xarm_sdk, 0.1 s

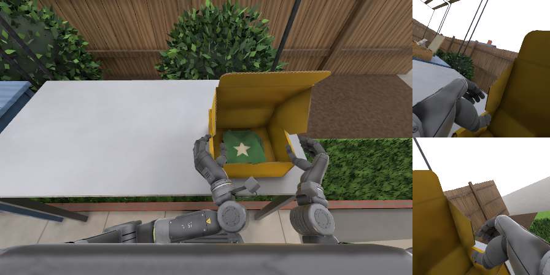R 350 -291 185, 93 25 -28, 34 -87 35, 33, tips 15 23 124, 21 71 125, 4 71 125, -12 72 122, -28 74 109. L 354 -29 191, 93 -24 -29, -34 -88 -35, 36, tips 15 -22 124, 21 -72 126, 4 -72 126, -12 -73 121, -28 -75 109. Base. Head 0 54. Camera 69 -1 632, 57 0 -82, 0 -100 0
right.set_servo_cartesian([350.0, -290.8, 185.1, 128.8, -63.6, 69.5])
right.set_gripper_position(292)
right.move_thumb(15.3, 23.0, 124.3)
right.move_index(21.2, 71.1, 125.2)
right.move_middle(3.7, 70.9, 125.4)
right.move_ring(-12.4, 71.9, 121.8)
right.move_little(-27.7, 73.7, 109.0)
left.set_servo_cartesian([354.3, -28.7, 190.7, -130.1, -63.0, -67.6])
left.set_gripper_position(315)
left.move_thumb(15.2, -21.8, 124.4)
left.move_index(20.9, -72.2, 125.6)
left.move_middle(3.8, -72.5, 125.6)
left.move_ring(-12.1, -72.8, 121.4)
left.move_little(-27.9, -74.7, 109.3)
base.move(0.0, 0.0, 0.0)
head.move(0.1, 54.4)

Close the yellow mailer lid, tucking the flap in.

right.set_servo_cartesian([352.1, -287.3, 185.4, 128.9, -63.3, 69.4])
right.set_gripper_position(291)
right.move_thumb(15.3, 22.9, 124.3)
right.move_index(21.4, 70.6, 125.2)
right.move_middle(3.9, 71.5, 125.5)
right.move_ring(-12.5, 71.9, 121.8)
left.set_servo_cartesian([356.3, -25.1, 190.1, -130.5, -63.2, -67.2])
left.set_gripper_position(313)
left.move_thumb(15.4, -21.6, 124.4)
left.move_index(21.2, -71.9, 125.8)
left.move_middle(3.7, -72.4, 125.6)
left.move_ring(-12.1, -72.7, 121.4)
left.move_little(-27.8, -75.1, 109.3)
base.move(-7.2, -9.8, 0.0)
head.move(0.1, 54.3)
